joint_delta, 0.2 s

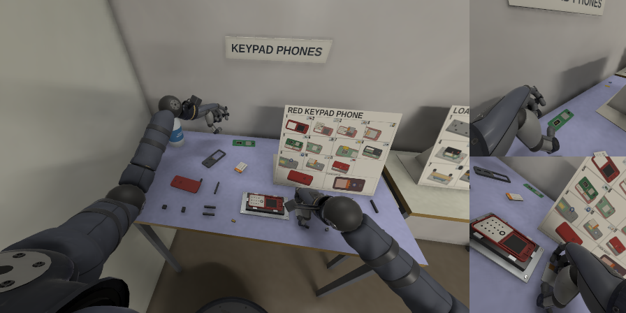R joints 28 34 -48 122 22 -81 49, 469 -91 -4, -2 9 -100, 98 20 0, 27, tips 16 18 107, 16 77 107, 6 43 74, -10 40 66, -21 39 60. L joints 42 26 -8 75 63 -67 3, 689 231 123, 10 -59 -80, -97 13 -22, 28, tips 16 -17 107, 16 -77 108, 6 -44 74, -10 -40 66, -22 -39 60. Torso joints 638. Base. Head 17 45. Camera 127 23 552, 67 20 -71, 28 -96 0

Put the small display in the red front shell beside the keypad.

R498500499497498504500493t501505500i500495500m500500499r500500499l500500500 L501500500498500500499499i499500500m500500500r500500500l501500499
